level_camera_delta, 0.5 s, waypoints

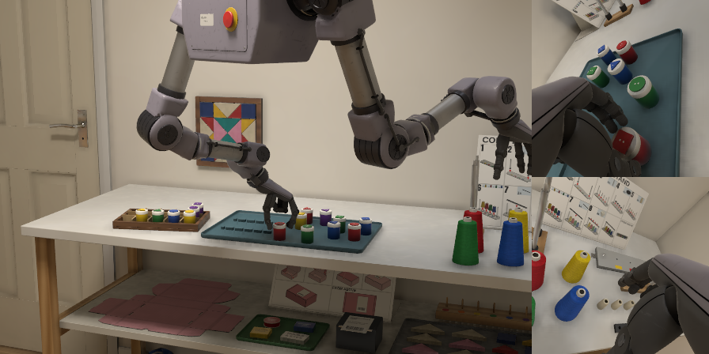R 588 347 1754, 0 100 0, 79 0 61, 96, tips 15 -12 123, 26 105 124, 5 106 125, -16 106 122, -40 102 103. L 39 561 2068, 0 100 0, -95 0 -31, 44, tips 15 -17 124, 23 -77 126, 5 -76 125, -11 -40 66, -27 -38 59. Base. Camera 610, 0 20 98, 100 0 0

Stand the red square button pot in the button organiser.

L500500500500500500483t500493500i499512500m500509500r500500500l500500500 B500500500
